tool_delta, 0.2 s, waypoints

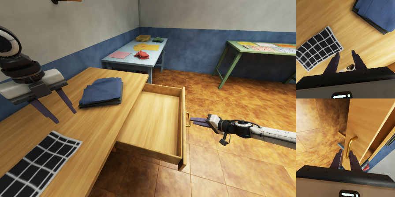R 312 565 398, -47 63 62, -68 -71 20, 30. L -331 309 247, 0 100 0, 64 0 77, 51. Base. Head 0 42. Camera 1287, 0 67 74, 100 0 0

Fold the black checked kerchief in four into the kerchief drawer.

R502507471504501504504 L500501500500500501500 B500500500
